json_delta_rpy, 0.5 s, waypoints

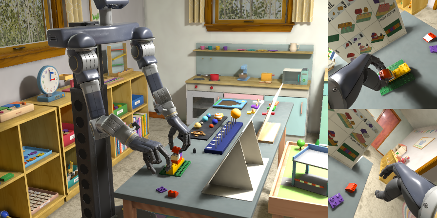R 573 -343 872, 40 2 -92, 90 17 40, 45, tips 15 16 124, 24 77 125, 7 77 126, -10 40 66, -21 39 60. L 460 -60 832, -13 -16 -98, -96 -24 16, 26, tips 15 -25 124, 23 -67 125, 6 -67 125, -10 -43 56, -22 -42 51. Base. Camera 1317 -1365 1444, -56 79 -27, 82 57 -3

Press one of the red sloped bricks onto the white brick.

{"right": {"grip": 0.48, "thumb": {"thumb_x": 0.7, "thumb_y": -0.7, "thumb_z": 0.0}, "index": {"index_x": 0.0, "index_y": -0.1, "index_z": 0.0}, "middle": {"middle_x": 0.0, "middle_y": 0.2, "middle_z": 0.0}, "ring": {"ring_x": 0.0, "ring_y": -0.1, "ring_z": 0.0}, "little": {"little_x": 0.3, "little_y": 0.0, "little_z": 0.0}}, "left": {"position": {"x": -0.7, "y": -2.1, "z": -5.3}, "rotation": {"roll": 0.4, "pitch": 0.4, "yaw": -1.0}, "grip": 0.12, "thumb": {"thumb_x": 1.4, "thumb_y": -21.0, "thumb_z": -6.0}, "index": {"index_x": -0.3, "index_y": 10.8, "index_z": -2.9}, "middle": {"middle_x": 0.1, "middle_y": 10.6, "middle_z": -3.8}, "ring": {"ring_x": -0.1, "ring_y": -0.3, "ring_z": -0.2}, "little": {"little_x": 0.4, "little_y": 0.0, "little_z": 0.0}}, "base": {"forward": -0.1, "left": 0.0, "turn_left": 0.0}}
